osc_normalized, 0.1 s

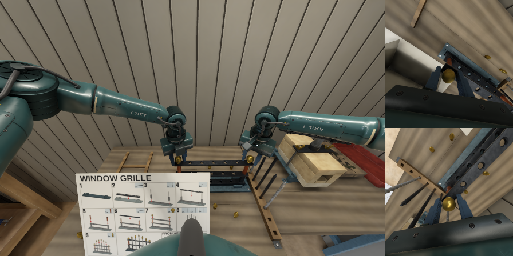R 460 -240 194, 0 0 -100, 59 81 0, 37. L 458 56 193, 0 1 -100, 39 -92 -1, 37. Base. Camera 116 0 620, 80 0 -60, 0 -100 0

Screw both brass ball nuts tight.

[0.000, 0.000, 0.000, 0.001, 0.000, 0.324, 0.32, -0.001, 0.000, 0.003, 0.000, -0.005, 0.326, 0.32, 0.000, 0.000, 0.000]
